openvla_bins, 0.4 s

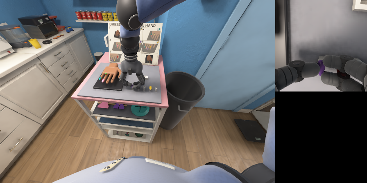R -30 -33 558, 1 67 74, 99 8 -8, 3, tips 0 -14 158, 15 12 161, -15 11 160. Camera 431, 0 -67 -74

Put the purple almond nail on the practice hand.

118 107 104 145 121 134 0 128 128 128 128 128 128 128 128 128
